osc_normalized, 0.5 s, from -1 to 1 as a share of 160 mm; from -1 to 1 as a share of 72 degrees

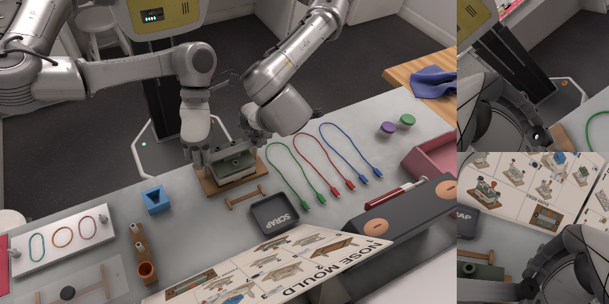R 591 -71 115, 0 1 -100, 89 -45 -1, 25, tips 15 29 135, 25 69 136, 7 70 137, -11 44 71. L 591 78 116, 0 -1 -100, 100 -1 0, 24, tips 15 -30 135, 26 -70 136, 6 -70 136, -11 -44 71. Base. Camera 1002 -200 716, -53 26 -81, 42 91 1

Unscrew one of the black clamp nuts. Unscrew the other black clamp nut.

[0.002, 0.000, 0.000, -0.002, -0.002, 0.514, 0.87, 0.007, 0.107, -0.024, -0.004, -0.018, -0.017, -0.004, -0.019, -0.023, 0.000, 0.001, -0.022, -0.001, -0.002, 0.000, 0.004, -0.001, 0.511, 0.87, 0.002, -0.077, -0.027, -0.004, 0.047, -0.015, 0.000, 0.011, -0.010, 0.000, 0.001, -0.025, 0.000, 0.000, 0.000]
